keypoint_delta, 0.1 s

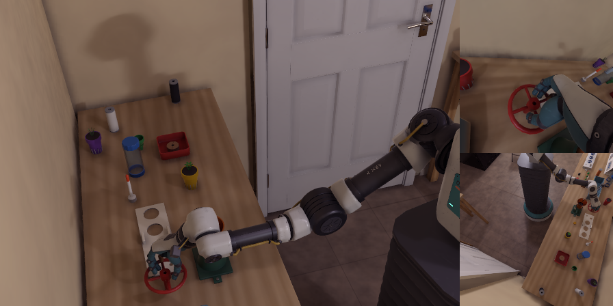R -237 1180 908, -10 98 -19, -89 -1 45, 42, tips 15 18 124, 24 75 125, 6 75 125, -10 41 66, -21 39 60. Base. Camera 2097, -3 64 77, 100 5 0

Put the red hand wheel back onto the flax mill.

R500501500496500503504499498t500502500i500498500m500498500r500500499l500499500 B500500500
